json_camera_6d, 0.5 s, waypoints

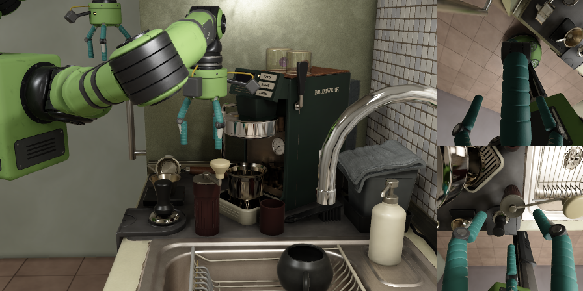R -25 -10 945, 0 96 26, 54 22 -81, 76. L -298 -233 1258, 0 96 26, 90 11 -42, 102. Camera 439, 0 -96 -26
{"right": {"position": [-0.025, -0.010, 0.945], "rotation": [0.840, -0.141, 0.523, 0.542, 0.222, -0.810], "gripper": 0.076}, "left": {"position": [-0.298, -0.233, 1.258], "rotation": [0.437, -0.238, 0.868, 0.900, 0.111, -0.422], "gripper": 0.102}}

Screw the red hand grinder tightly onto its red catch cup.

{"right": {"position": [-0.025, 0.031, 0.951], "rotation": [0.704, -0.189, 0.685, 0.710, 0.183, -0.680], "gripper": 0.076}, "left": {"position": [-0.298, -0.233, 1.258], "rotation": [0.436, -0.238, 0.868, 0.900, 0.111, -0.422], "gripper": 0.102}}
